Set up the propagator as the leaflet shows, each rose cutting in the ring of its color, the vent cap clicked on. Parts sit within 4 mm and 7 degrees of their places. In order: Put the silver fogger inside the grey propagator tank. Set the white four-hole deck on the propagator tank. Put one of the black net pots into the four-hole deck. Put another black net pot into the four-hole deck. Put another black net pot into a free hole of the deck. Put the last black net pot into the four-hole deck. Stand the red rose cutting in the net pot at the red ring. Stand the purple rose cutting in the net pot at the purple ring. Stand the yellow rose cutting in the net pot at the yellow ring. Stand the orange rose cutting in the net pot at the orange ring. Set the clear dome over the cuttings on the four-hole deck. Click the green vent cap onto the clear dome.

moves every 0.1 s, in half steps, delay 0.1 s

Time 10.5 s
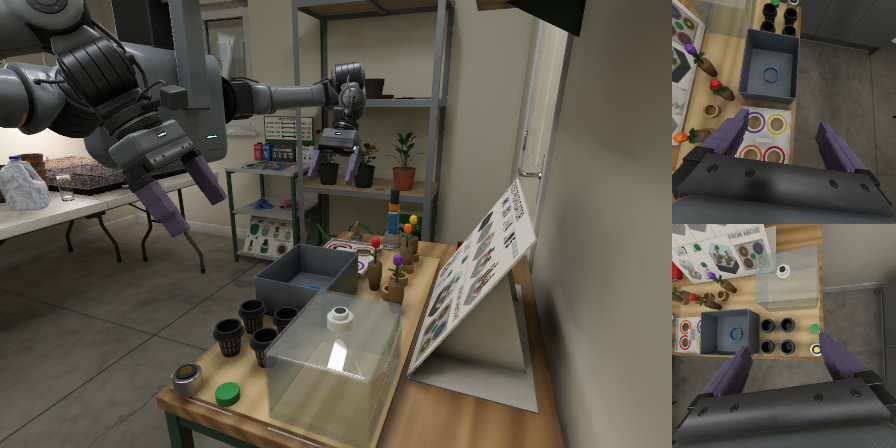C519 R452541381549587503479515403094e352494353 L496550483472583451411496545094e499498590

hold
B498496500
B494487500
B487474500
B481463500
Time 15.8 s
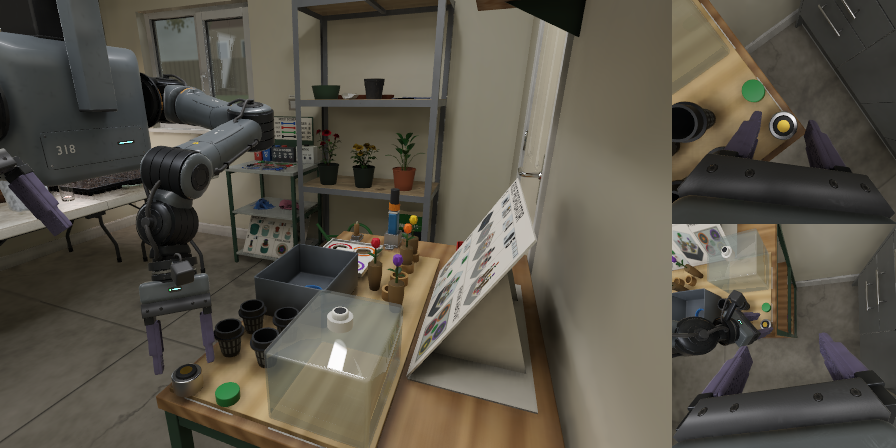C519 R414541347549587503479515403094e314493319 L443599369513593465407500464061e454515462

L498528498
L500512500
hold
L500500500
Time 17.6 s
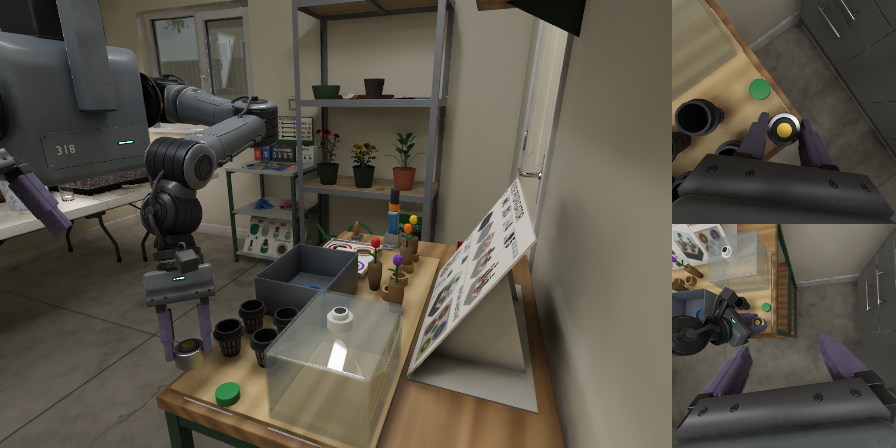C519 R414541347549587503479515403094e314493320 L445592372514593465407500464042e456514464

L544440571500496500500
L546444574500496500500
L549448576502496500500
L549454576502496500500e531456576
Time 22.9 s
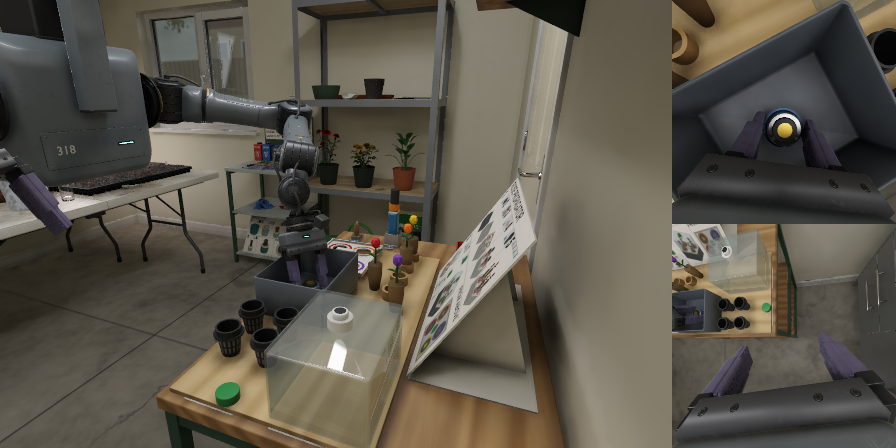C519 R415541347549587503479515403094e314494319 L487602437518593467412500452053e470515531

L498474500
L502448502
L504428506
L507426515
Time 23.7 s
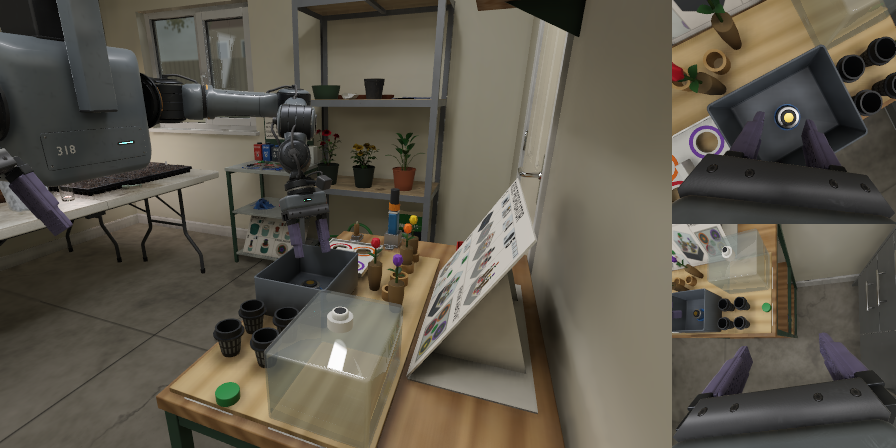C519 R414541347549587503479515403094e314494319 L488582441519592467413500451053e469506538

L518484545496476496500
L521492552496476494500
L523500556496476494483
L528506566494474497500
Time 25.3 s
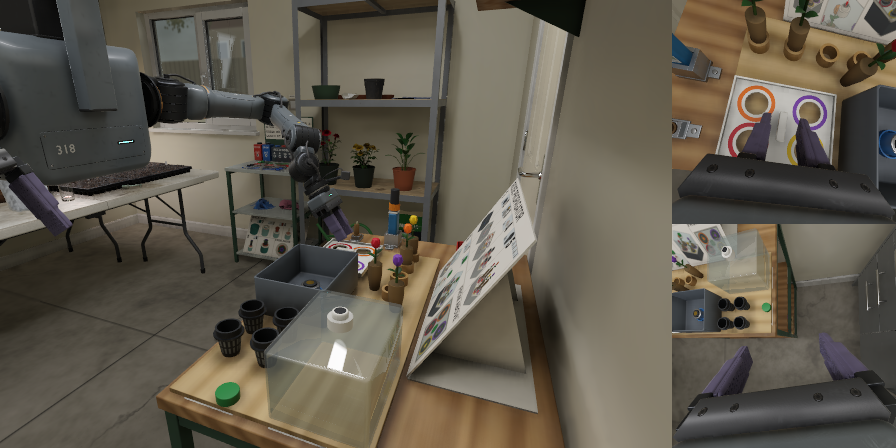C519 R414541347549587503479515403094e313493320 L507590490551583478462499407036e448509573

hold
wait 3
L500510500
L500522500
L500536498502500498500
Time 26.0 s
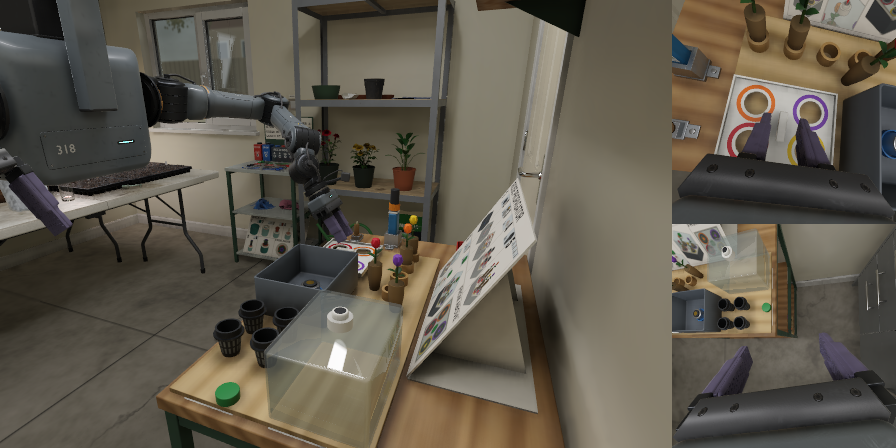C519 R414541347549587503479515403094e313493320 L507591490551583478462499407036e448509573

L500544498
L500540500
L500526500
L500512500
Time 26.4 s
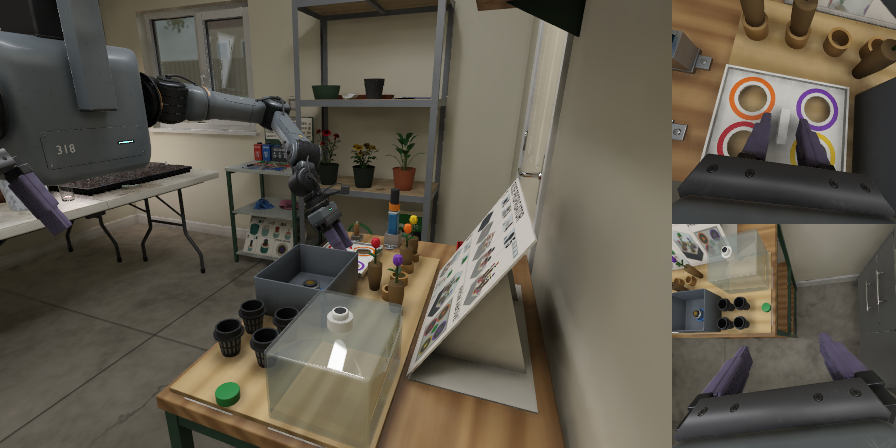C519 R414541347549587503479515403094e313493320 L507600490552583479462500407036e449513572

hold
hold
L500500500500500500470
hold
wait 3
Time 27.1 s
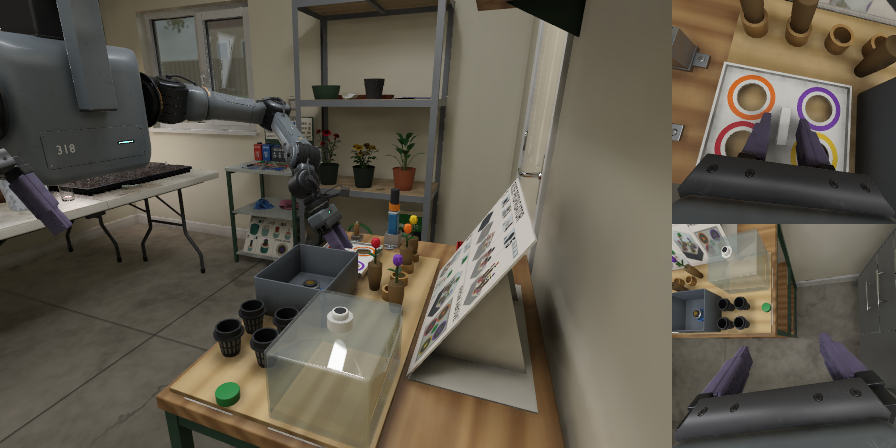C519 R414541347549587503479515403094e313493320 L507601490552583479462500407036e449513571

hold
hold
hold
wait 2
L500486500
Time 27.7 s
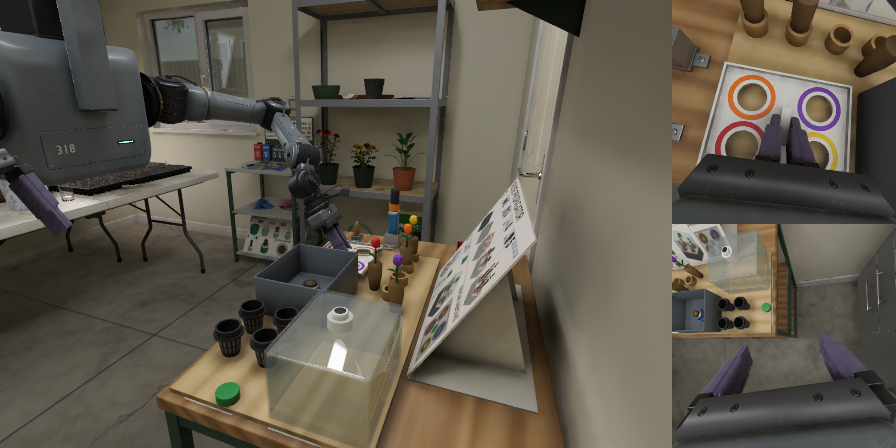C519 R414541347549587503479515403094e313493320 L507601490552583479462500407014e449513571

L500468500
L502442500
L498418496
L491404485e508464495
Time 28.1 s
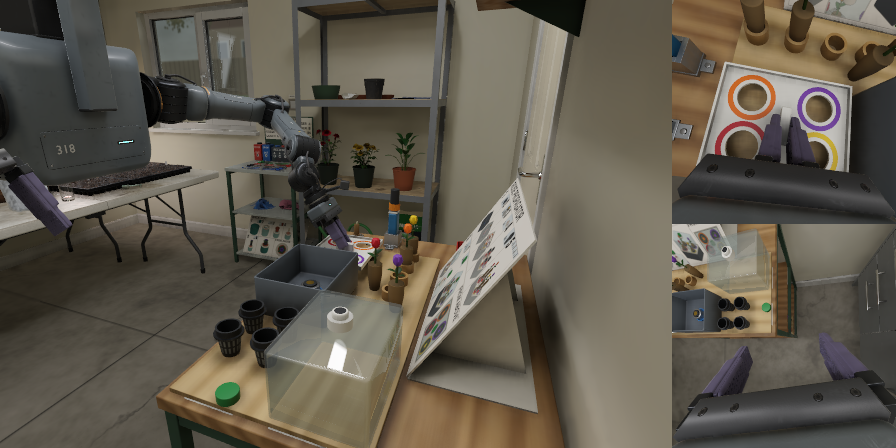C519 R414541347549587503479515403094e313493320 L507594490552583479462500407014e448511572

Re502508498 L483404469e519466482
L474426452e531478467
L462456433e546484446
Re500500500 L453482418e556492423
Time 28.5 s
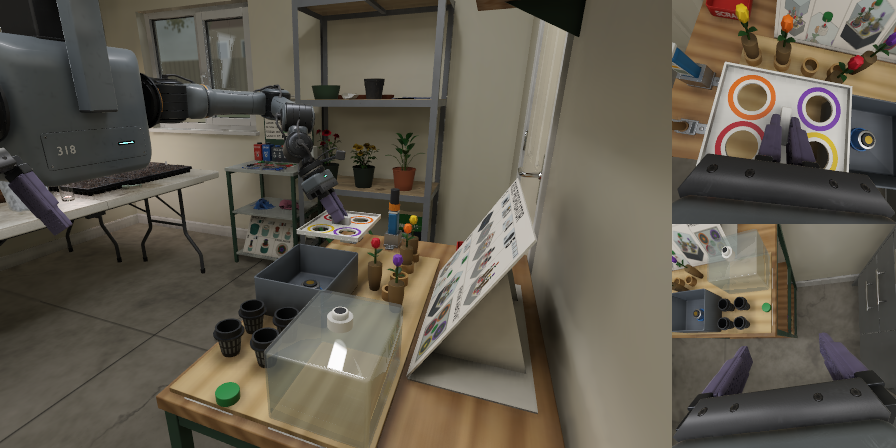C519 R414541347549587503479515403094e314494319 L503575483552583479462500407014e452504569

L448496408e562492406
L443504400e561474386
L444506404e557454373
L451504420e540446380
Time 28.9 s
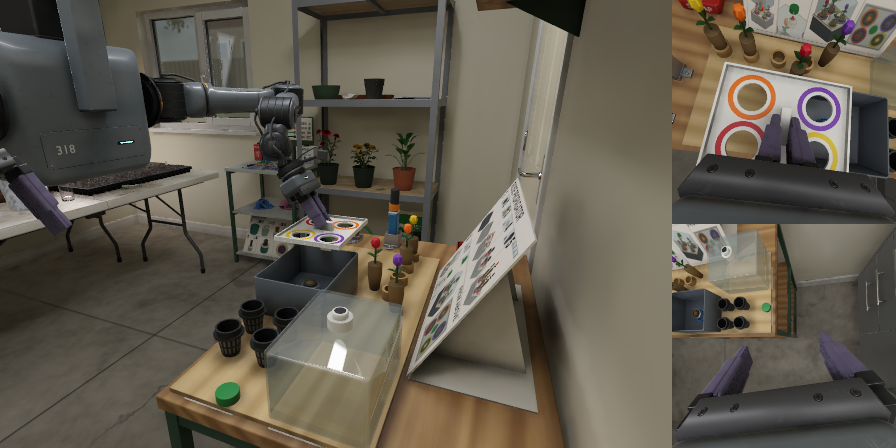C519 R414541347549587503479515403094e314494319 L492574463552583479462500407014e465501549

L460506433e525452391
L475512460e512468427
L489514483500500500500e505488463
Re502504500 L498510496e501498488
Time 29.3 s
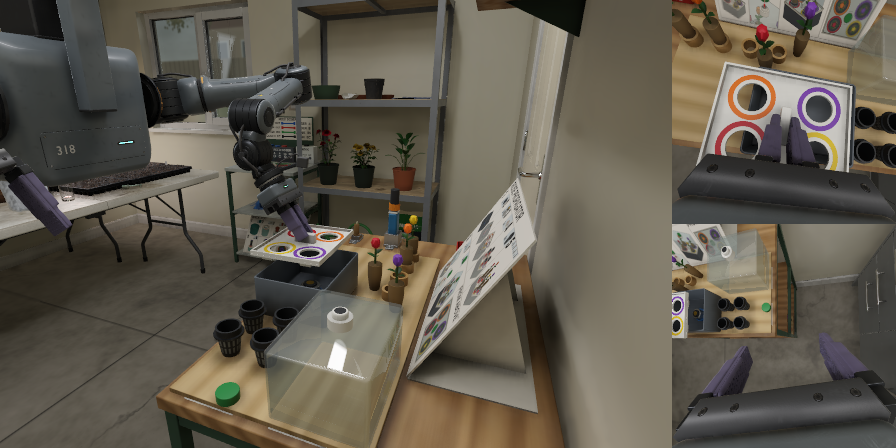C519 R414541347549587503479515403094e313493320 L483575449552583479462501407014e471491527

hold
hold
hold
hold
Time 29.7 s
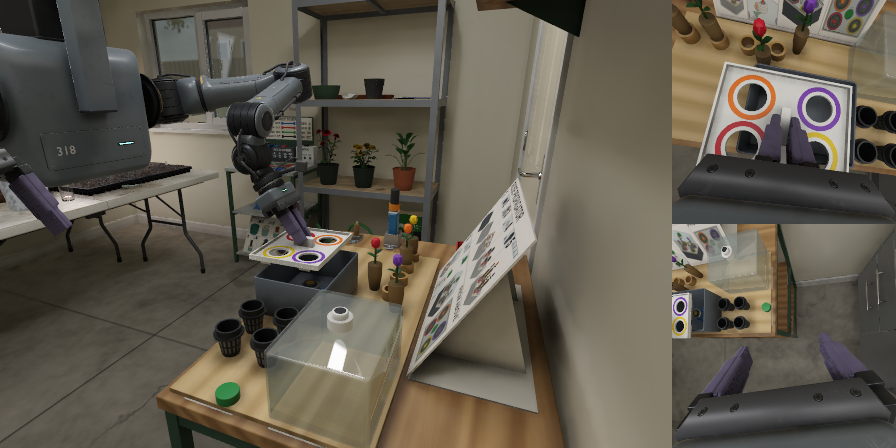C519 R414541347549587503479515403094e314494319 L483577448552583480463501407014e471491526

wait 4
L505500488
L510502473
L514506457
L516508450
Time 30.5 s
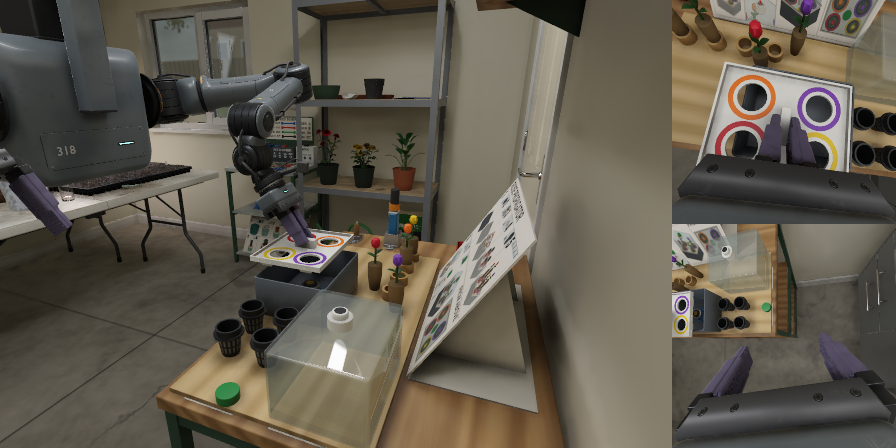C519 R414541347549587503479515403094e314494320 L484577446552583480462501407014e472491523

L511512465
L505518484500500498500
L502518496
L500516500
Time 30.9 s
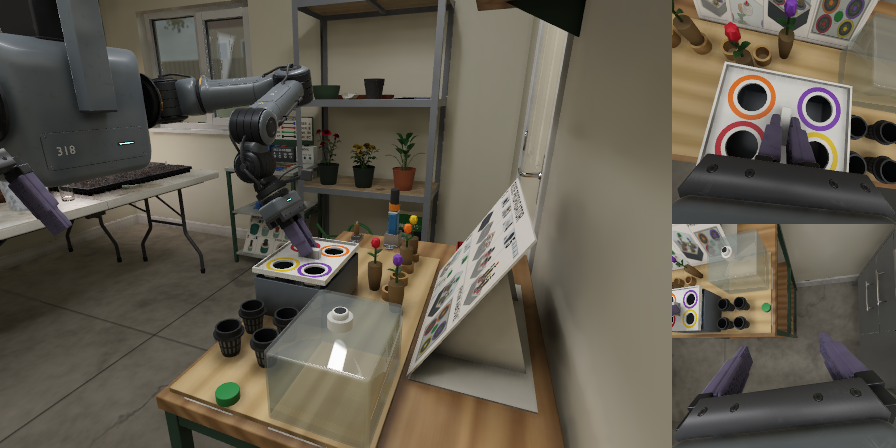C519 R414541347549587503479515403094e314494319 L486580438552583480463501407014e472494516

hold
hold
L500502500500500500500
hold
hold
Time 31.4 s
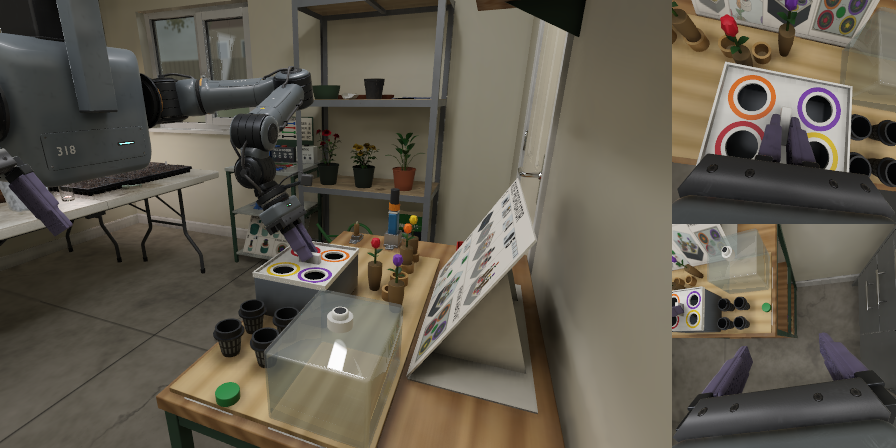C519 R414541347549587503479515403094e314494320 L486582438552583480463501407014e473495516

L500502500500500500516
hold
hold
hold
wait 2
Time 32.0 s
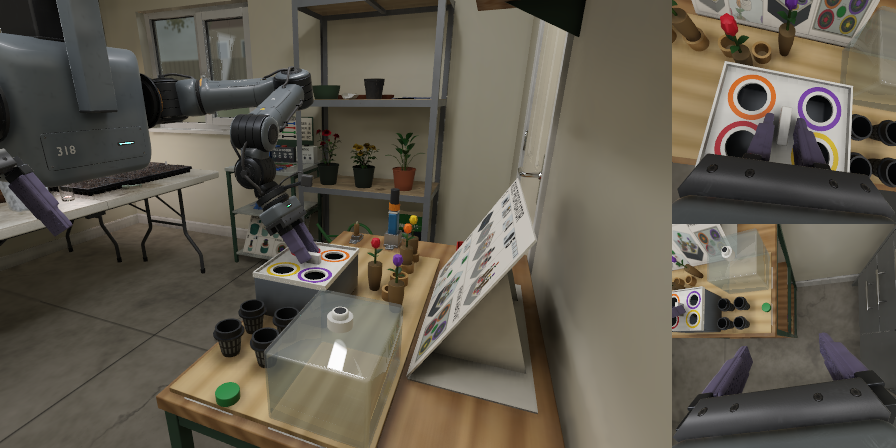C519 R414541347549587503479515403094e314494320 L486583438552583480463501407030e473495516

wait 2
L500488500
L498474498
L497466490500502500500
L496464476500506500500
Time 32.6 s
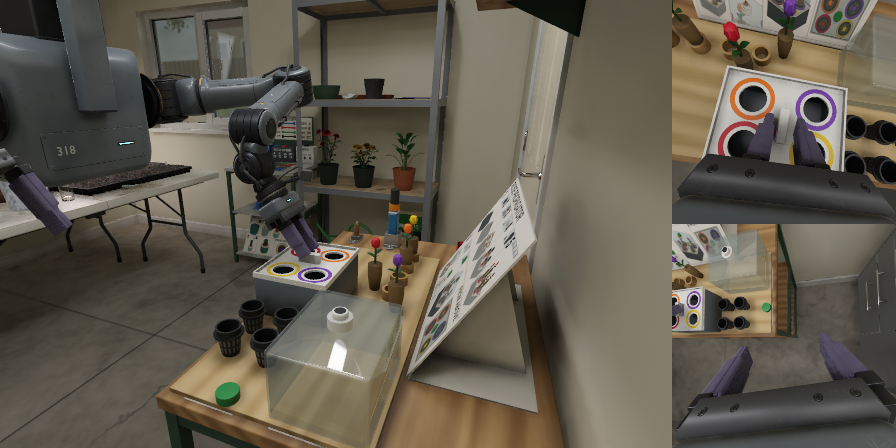C519 R414541347549587503479515403094e314494320 L486579438552583479462501407030e472494516

L490468453500514500500
L482476429500524498500e497482462
L476482410500530498500
L475488400498532500533
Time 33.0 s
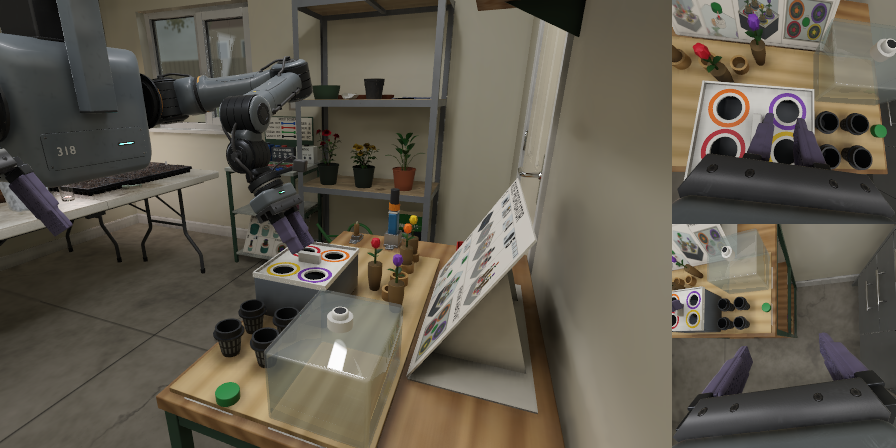C519 R414541347549587503479515403094e314494319 L483573425550582472450501413030e472490511

L473496394498534500500
L471502394498534498500
L471510396498534500500
L473518400498534500500e489512445
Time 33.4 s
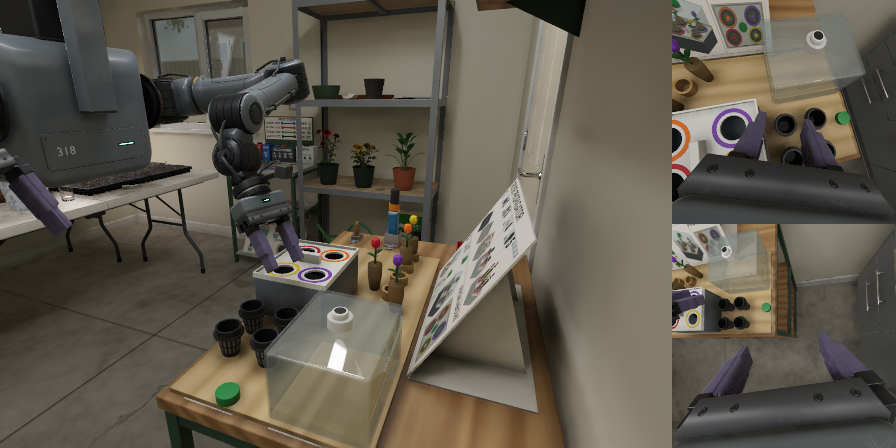C519 R414541347549587503479515403094e314494319 L477572402541582460430501429056e471491498

L479524415498530498500e490516451
Re500500500 L482530435498524500500e493524464
L488542459498516500500
L494548476
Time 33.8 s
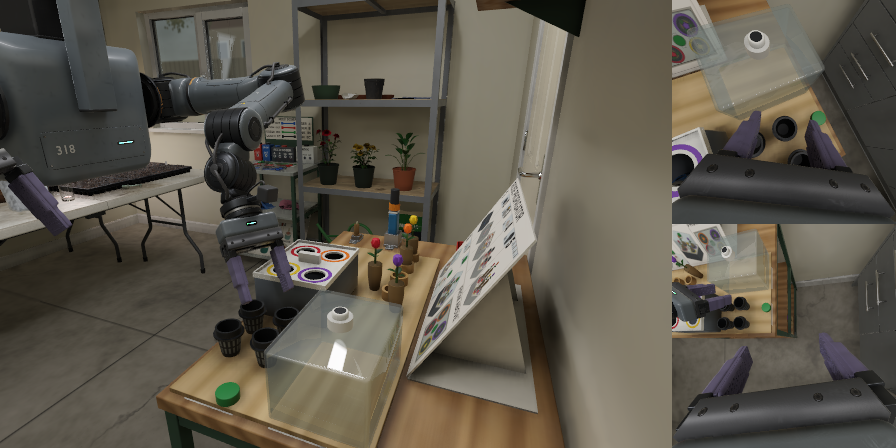C519 R414541347549587503479515403094e314493319 L473578385532581452417500445063e469495487

L497542490
L498532498
L500518502
hold
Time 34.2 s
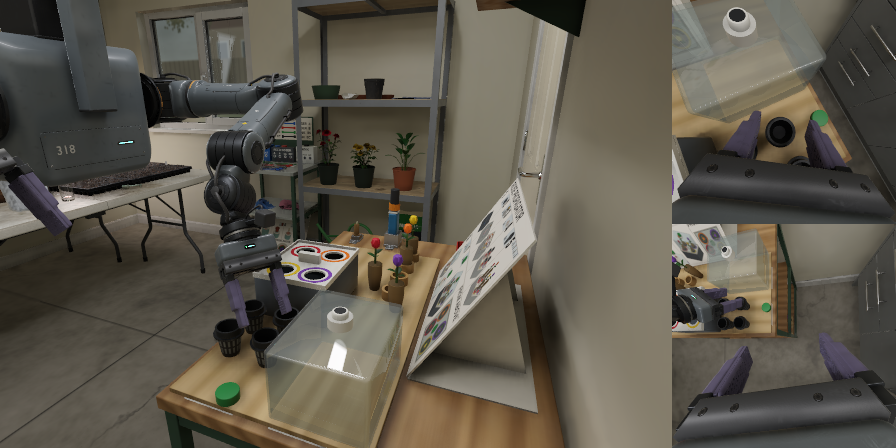C519 R414541347549587503479515403094e314494319 L472586383532581451416500446063e468501484

hold
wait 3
L500506500
L500516500
L500528500
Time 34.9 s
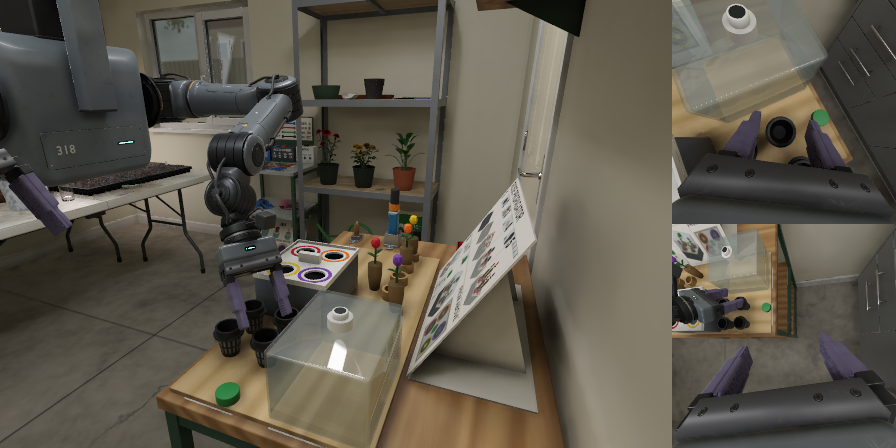C519 R414541347549587503479515403094e314494319 L472587383532581451416500446063e468502484

L500534500
L500528500
L500518500
L500508500
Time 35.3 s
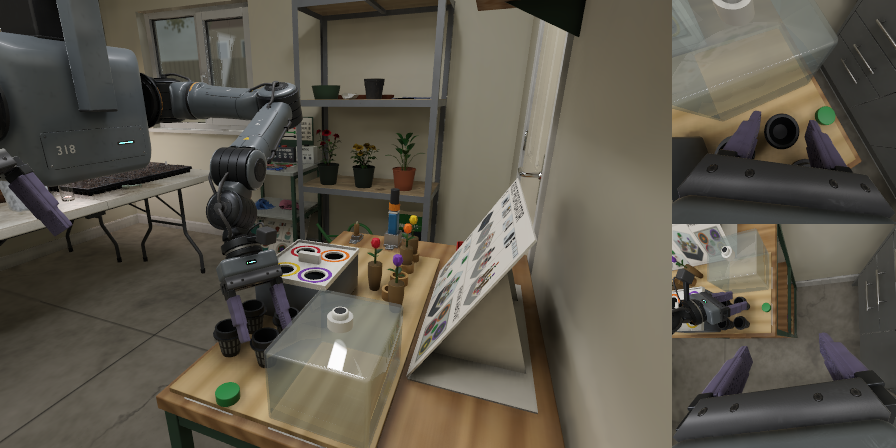C519 R414541347549587503479515403094e314494319 L472593383532581451416500446063e467506484

hold
hold
L500500500502500500472
hold
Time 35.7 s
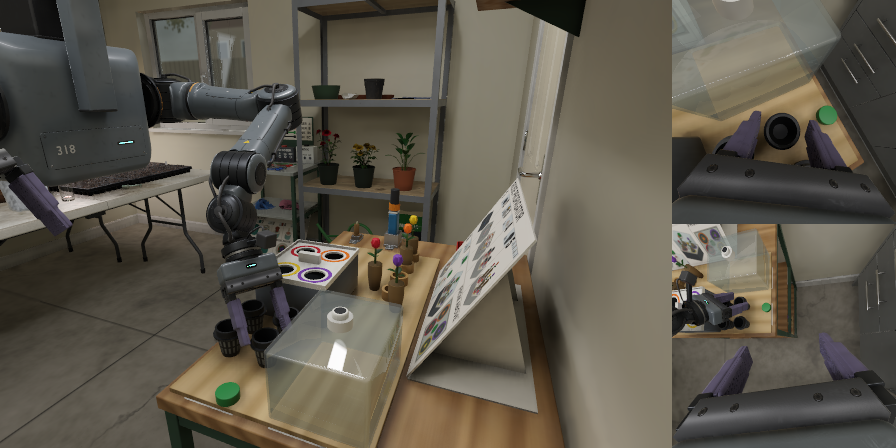C519 R414541347549587503479515403094e314494319 L472594383532581451416500446063e467506484

L500500500
hold
hold
hold
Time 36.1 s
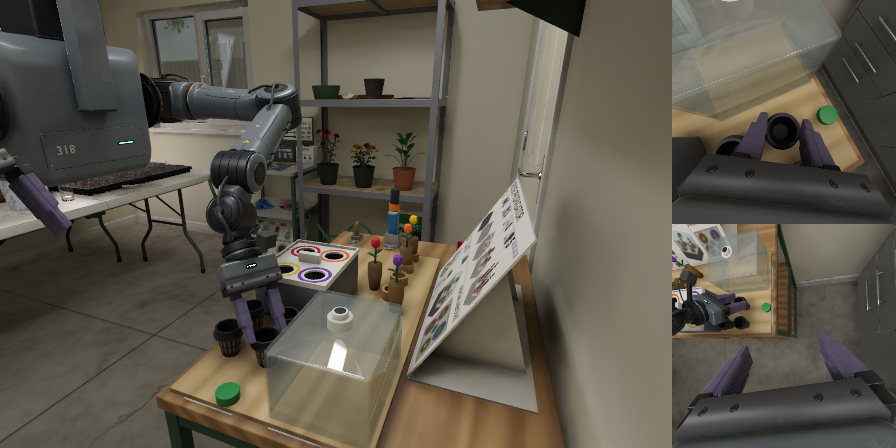C519 R414541347549587503479515403094e314494319 L472594383532581452416501446045e467506483

hold
hold
L500490500
L500476500
L502454502
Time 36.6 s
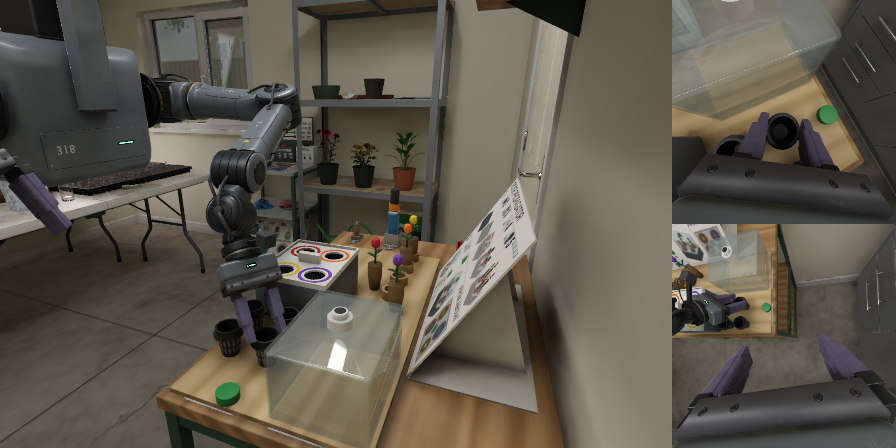C519 R414541347549587503479515403094e314494319 L472594383532581452416501446043e467506483

L505434508
L510422521500498502500e508448525
L517418535500494502500e509446535
L529430556500488500500e510452549
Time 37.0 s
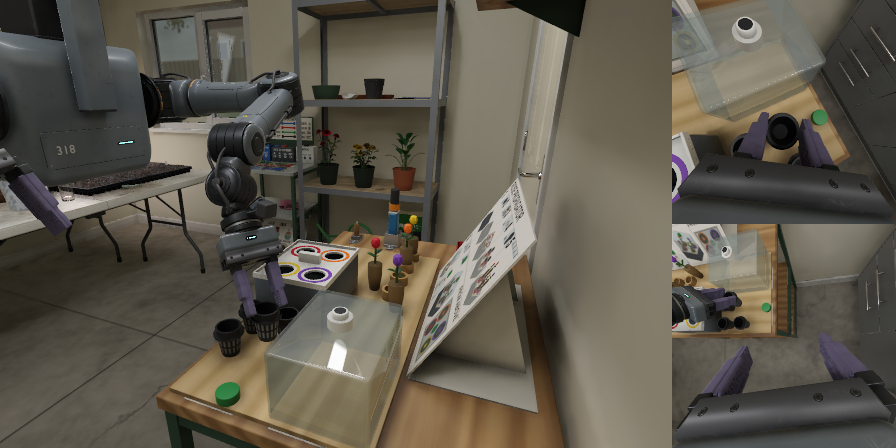C519 R414541347549587503479515403094e314494319 L473580385532581451416500445043e469497487

L536448571500484500500
L541464581500482500500
L543476585502482500500
L544488587502482500500
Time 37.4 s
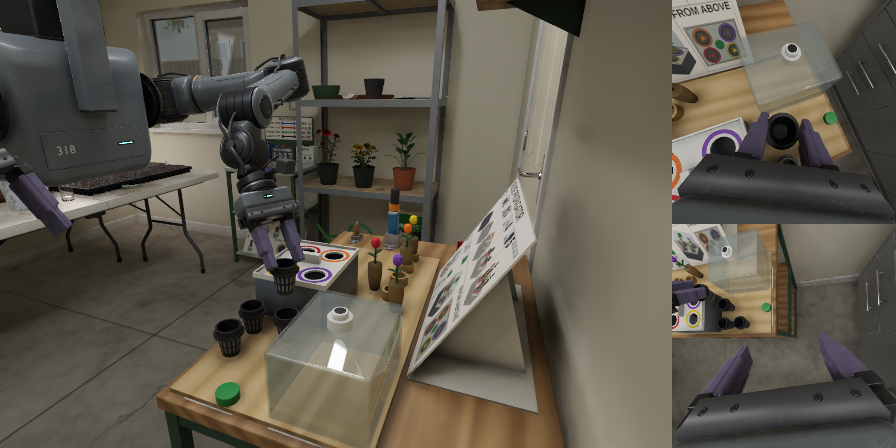C519 R414541347549587503479515403094e314494319 L480568400537581455423500436043e471489500

L541498583502484500500
L532504570502486500500
L524506550500490500500
L514512527500494500500
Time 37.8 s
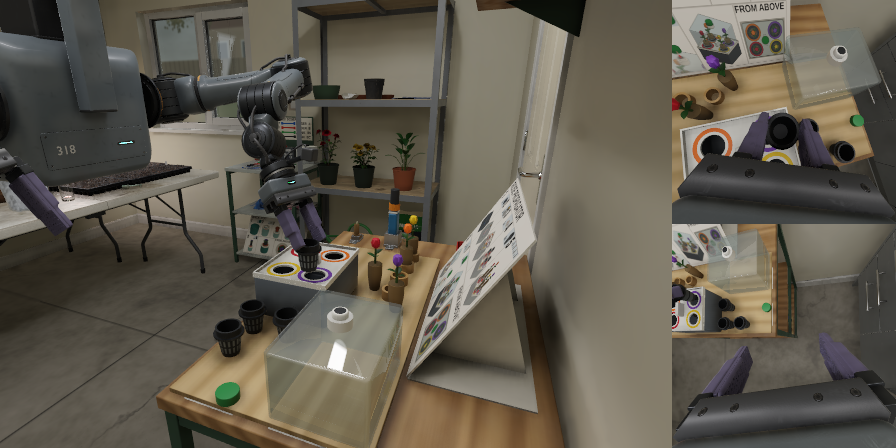C519 R415541347549587503479515403094e314494319 L489566418542582461431501427043e472488515

L505518510
L500512502e500500498
hold
hold
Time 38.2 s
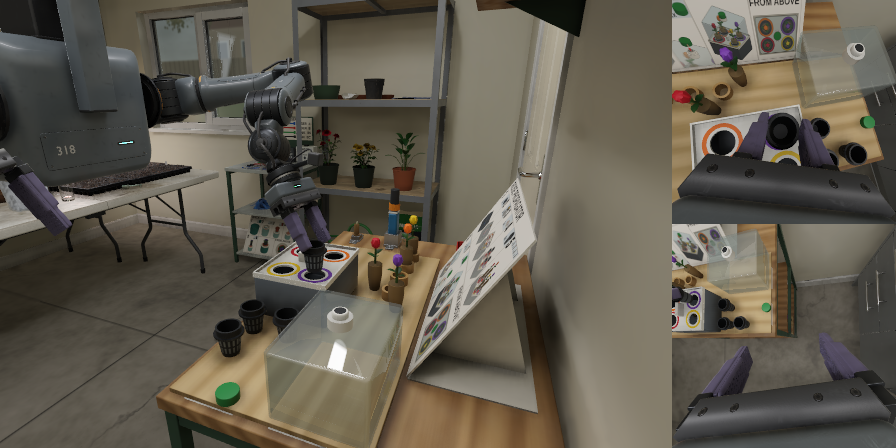C519 R414541347549587503479515403094e314494319 L491569421543582462433501426043e472490518

L500500500
hold
hold
L500514500
L500530500
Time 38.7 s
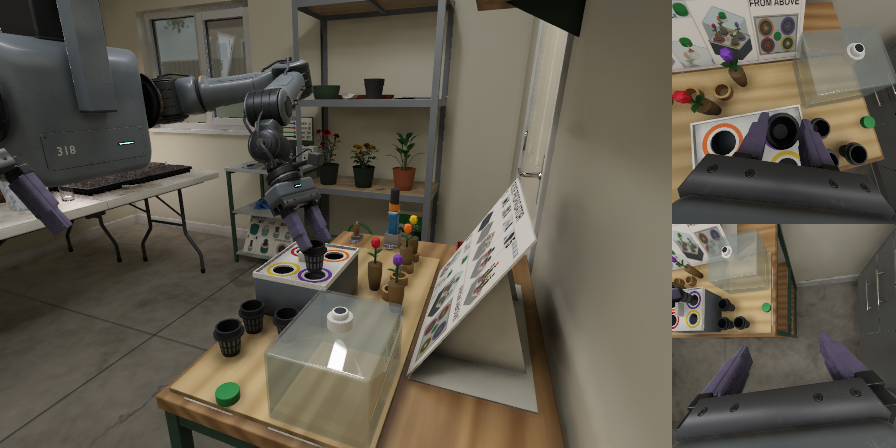C519 R414541347549587503479515403094e314495319 L491569421543582462433501426043e472489518

L500544498
L500552498498500498500
L500546500
L500532502500500500511
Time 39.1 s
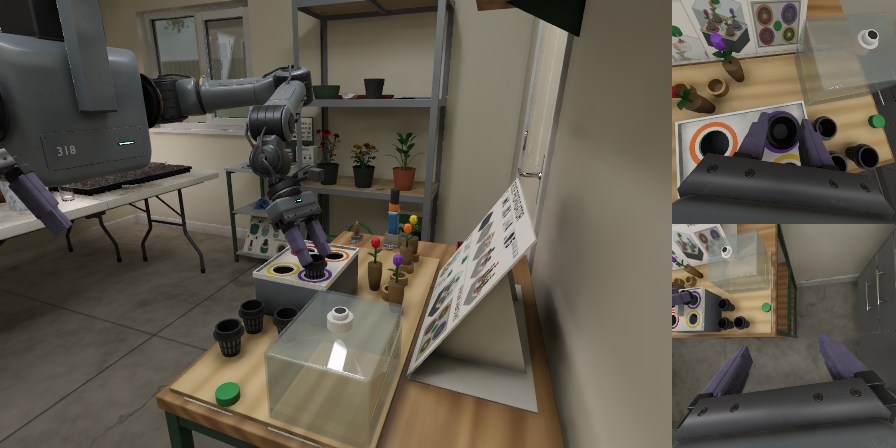C519 R414541347549587503479515403094e314495319 L491578421544581462433501426043e473495517

L500514500
hold
L500502500
hold
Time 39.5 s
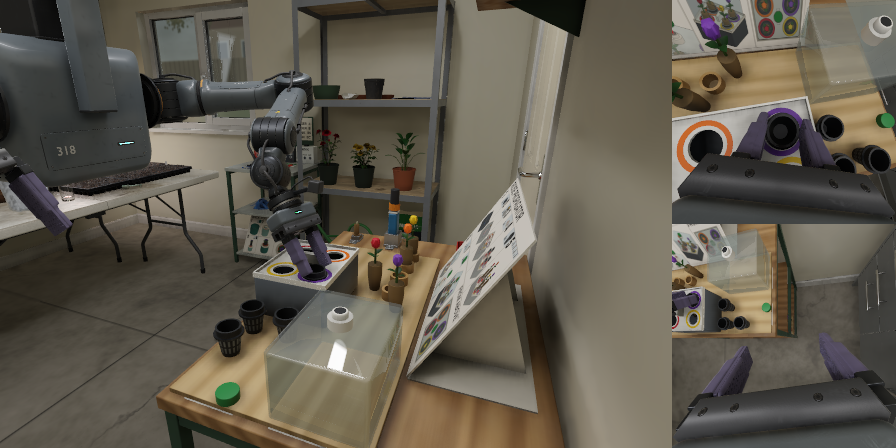C519 R414541347549587503479515403094e314495319 L491582421544581462433501426052e473498517

L500500500
hold
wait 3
L500488500
L496474498
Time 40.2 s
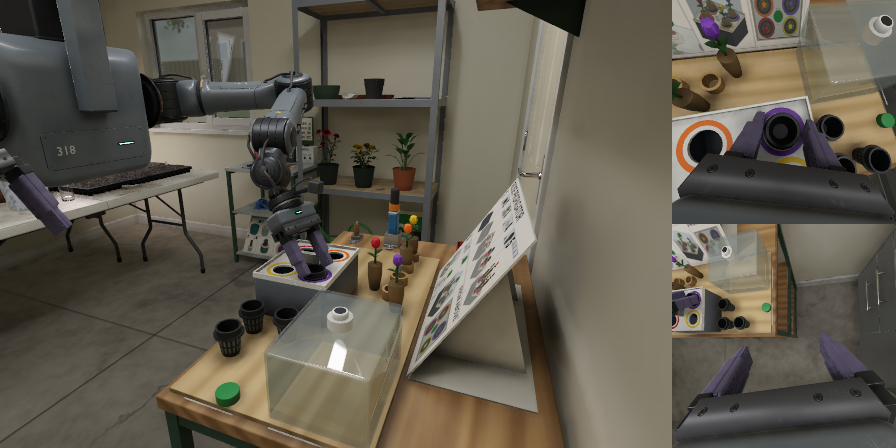C519 R414541347549587503479515403094e314495319 L491582421544581462433501426054e473498517

L485466487500502500500
L467466471500506500500e498472474
L446480450500510500500
L428496438502514502509
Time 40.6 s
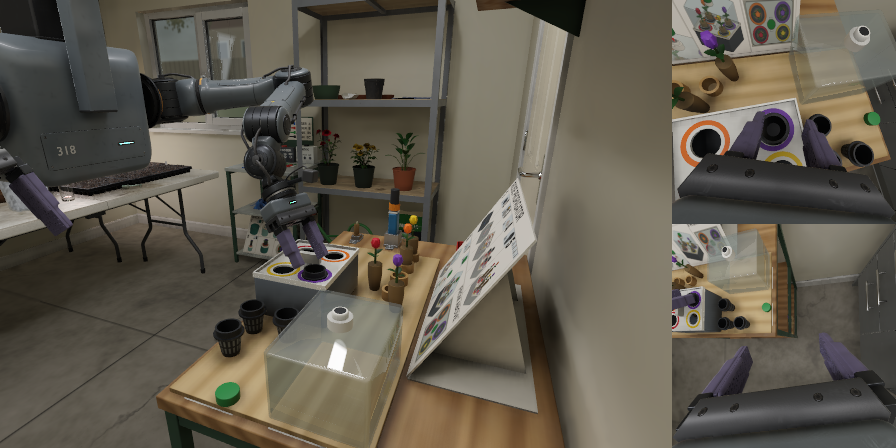C519 R414541347549587503479515403094e314494319 L487576418543581460431501427054e472493514

L420508433502516502500
L420516431500516502500
L420524431500514502500
L424528434500514500500
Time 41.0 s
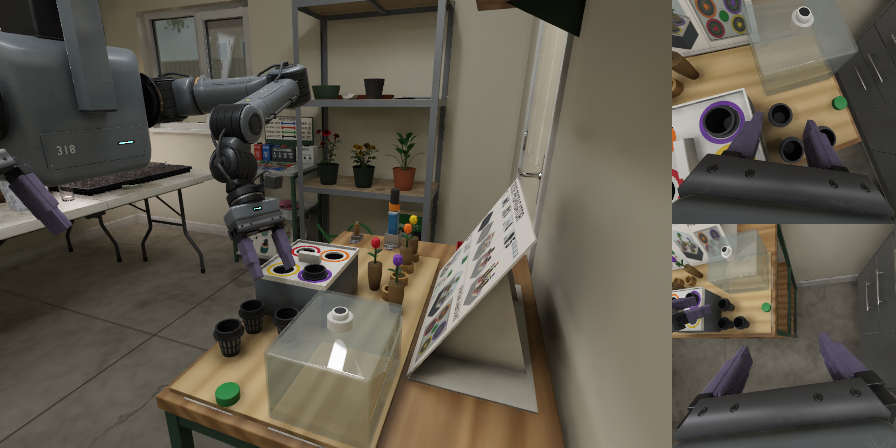C519 R414541347549587503479515403094e314494319 L470577404537582457424500435063e471494499

L435530445500514500500e483514437
L450528458500510500500e484516451
L472526476e488518473
L489526491500502502500
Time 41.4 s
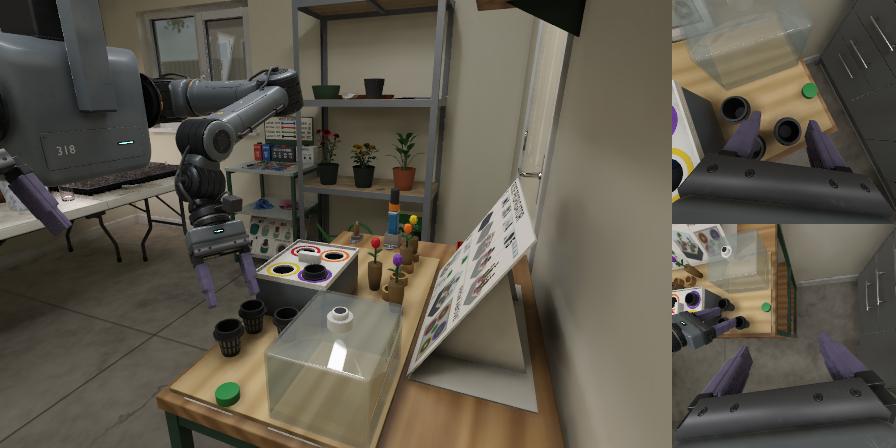C519 R414541347549587503479515403094e314494319 L456583391533582454418500443063e468498484

L500516498
hold
hold
hold
hold
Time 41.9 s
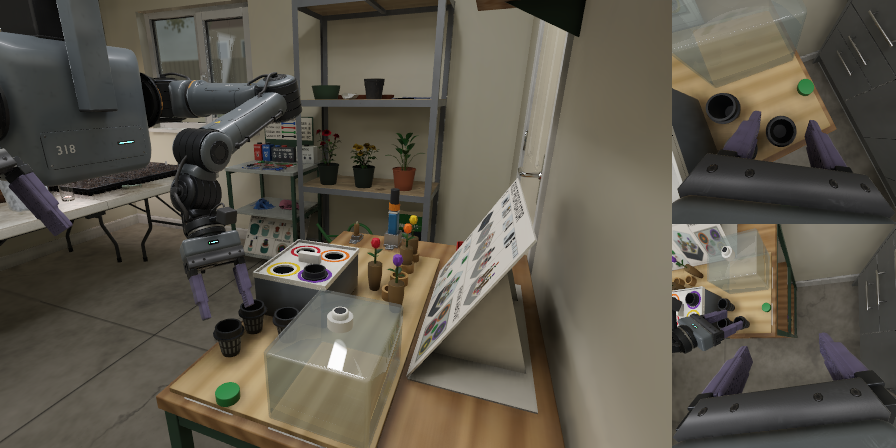C519 R414541347549587503479515403094e314494319 L455587390532583453417500444063e467501483

hold
L500506500
L500514500
L498526500
L498534500500500498500
L498528498
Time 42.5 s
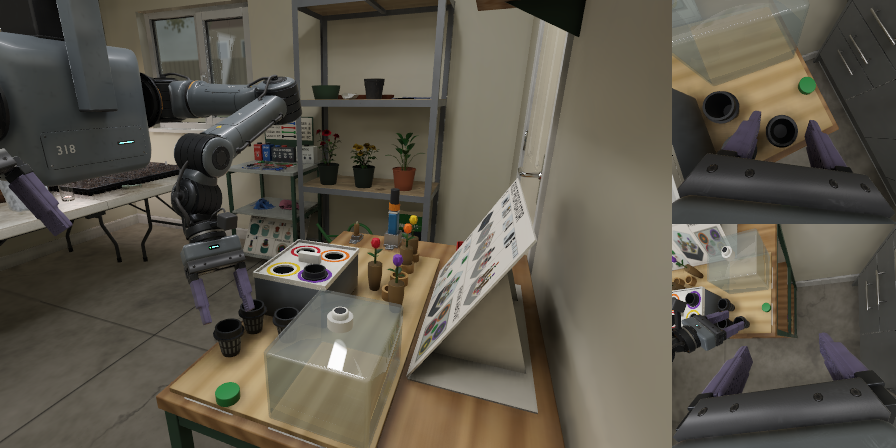C519 R414541347549587503479515403094e314494319 L455590390532583454417500444063e467503483

L500518500
L500508500
hold
L500500500
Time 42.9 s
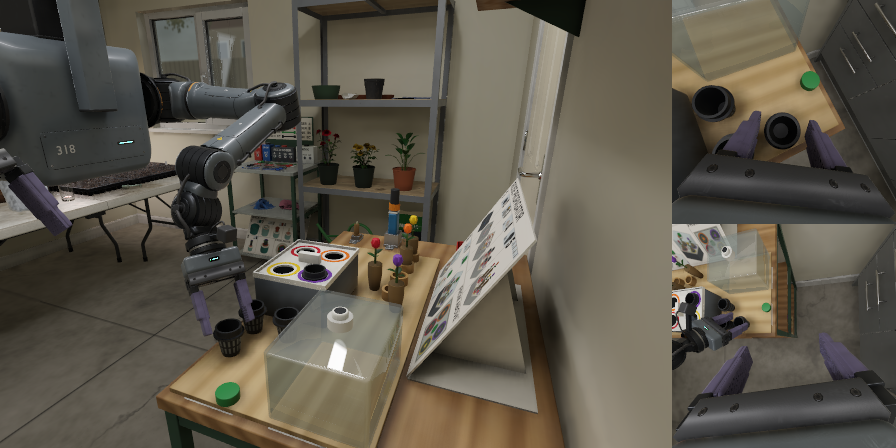C519 R414541347549587503479515403094e314494319 L455594390532582453417501444063e467506482

L500500500500500500471
hold
hold
hold
hold
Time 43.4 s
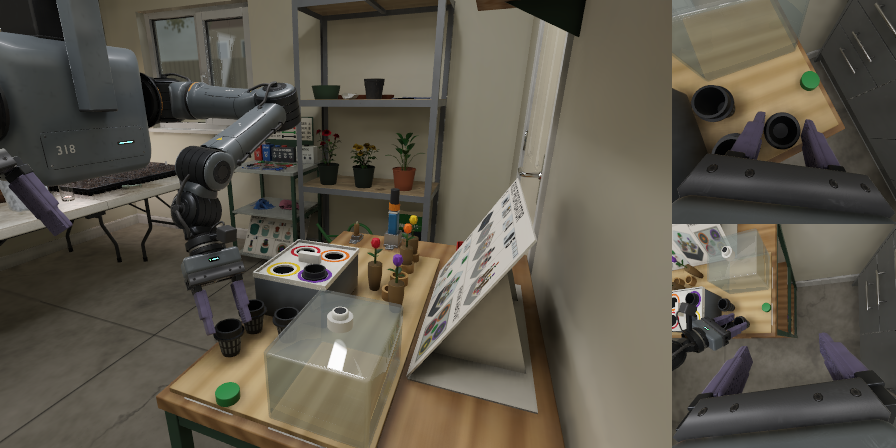C519 R414541347549587503479515403094e314494319 L455594390532582453417501444045e467506482

hold
hold
hold
L500490500
L500476500
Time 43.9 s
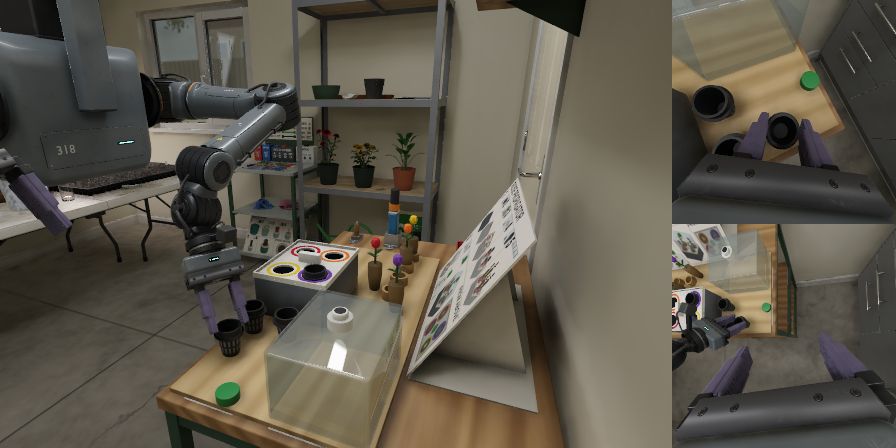C519 R414541347549587503479515403094e314494319 L455594390532582454417501444042e467506482

L502454502
L505434508
L510422521500498500500
L517420537500496500500e509444539
